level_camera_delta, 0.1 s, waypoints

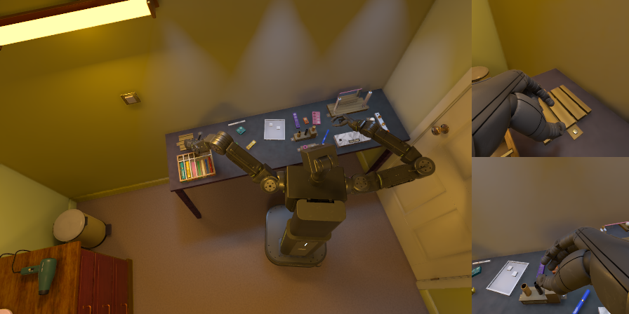R 437 1320 867, -81 58 6, 7 0 100, 14, tips 13 26 104, 20 52 105, 5 52 106, -9 33 56, -18 33 50. L -416 1507 907, 3 77 64, 100 1 -7, 16, tips 12 -20 104, 13 -60 105, 6 -36 62, -8 -34 55, -18 -33 50. Base. Camera 1586, -8 89 45, 100 8 0

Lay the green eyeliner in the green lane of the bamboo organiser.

R499500500500500500501t500500500i500500500m500500500r500501499l500500500 L505503514501514499493t500497500i500504500m500500500r500500500l500500500 B500500500
